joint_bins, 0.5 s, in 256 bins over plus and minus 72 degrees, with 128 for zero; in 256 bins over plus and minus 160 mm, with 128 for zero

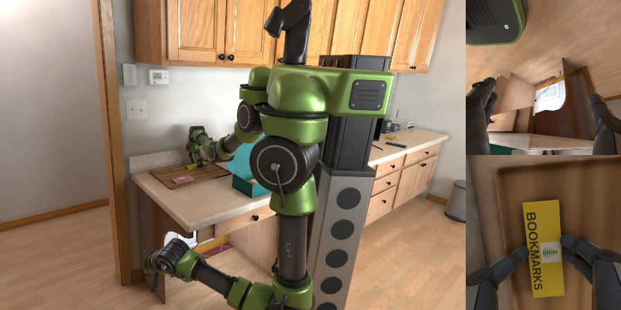R joints 67 47 50 1 -56 162, 345 -898 783, -15 -11 -98, -61 80 0, 42, tips 0 -28 144, 12 31 146, -12 32 145. L joints -29 -14 114 16 -50 -153, 380 -58 686, -10 -57 -82, 98 -18 0, 126, tips 0 75 145, 12 -74 147, -12 -74 147. Torso joints 481. Base. Camera 223 775 1413, -6 -95 -32, -100 4 5

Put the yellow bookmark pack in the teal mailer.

124 115 164 120 90 134 56 128 128 128 128 128 128 128 128 128 128 128 128 128 128 128 255 128 128 128 128 128 128 128 128 128 128 128 128 128
